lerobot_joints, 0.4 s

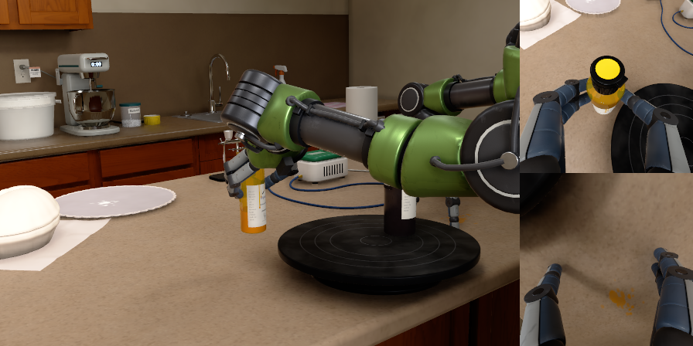R joints 3 32 49 10 -116 10, 598 -223 29, 9 6 -99, 97 -24 7, 126, tips 0 -75 146, 12 74 147, -12 74 147. L joints 11 3 98 56 -78 47, 634 193 157, 76 -15 -63, -21 -98 -2, 34, tips 0 25 144, 12 -26 146, -12 -27 146. Torso joints 816. Camera -145 759 372, 79 -58 -20, -60 -80 -4
{"right_j1.pos": 3.2, "right_j2.pos": 32.4, "right_j3.pos": 48.9, "right_j4.pos": 10.5, "right_j5.pos": -115.6, "right_j6.pos": 10.3, "right_grip.pos": 100, "right_thumb_x.pos": 0.0, "right_thumb_y.pos": -74.8, "right_thumb_z.pos": 145.6, "right_index_x.pos": 11.5, "right_index_y.pos": 73.6, "right_index_z.pos": 146.7, "right_middle_x.pos": -11.5, "right_middle_y.pos": 73.6, "right_middle_z.pos": 146.7, "left_j1.pos": 10.7, "left_j2.pos": 3.3, "left_j3.pos": 97.9, "left_j4.pos": 56.2, "left_j5.pos": -78.3, "left_j6.pos": 47.2, "left_grip.pos": 27, "left_thumb_x.pos": 0.0, "left_thumb_y.pos": 24.7, "left_thumb_z.pos": 144.3, "left_index_x.pos": 11.5, "left_index_y.pos": -25.9, "left_index_z.pos": 146.1, "left_middle_x.pos": -11.5, "left_middle_y.pos": -27.3, "left_middle_z.pos": 146.3, "t1.pos": 815.9}

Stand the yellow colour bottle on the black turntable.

{"right_j1.pos": 3.2, "right_j2.pos": 32.4, "right_j3.pos": 48.8, "right_j4.pos": 10.5, "right_j5.pos": -115.6, "right_j6.pos": 10.3, "right_grip.pos": 100, "right_thumb_x.pos": 0.0, "right_thumb_y.pos": -74.8, "right_thumb_z.pos": 145.6, "right_index_x.pos": 11.5, "right_index_y.pos": 73.6, "right_index_z.pos": 146.8, "right_middle_x.pos": -11.5, "right_middle_y.pos": 73.6, "right_middle_z.pos": 146.8, "left_j1.pos": 0.6, "left_j2.pos": -8.4, "left_j3.pos": 111.3, "left_j4.pos": 53.1, "left_j5.pos": -73.9, "left_j6.pos": 52.7, "left_grip.pos": 15, "left_thumb_x.pos": 0.0, "left_thumb_y.pos": 2.5, "left_thumb_z.pos": 136.4, "left_index_x.pos": 11.5, "left_index_y.pos": -7.9, "left_index_z.pos": 141.0, "left_middle_x.pos": -11.5, "left_middle_y.pos": -7.2, "left_middle_z.pos": 140.3, "t1.pos": 815.9}
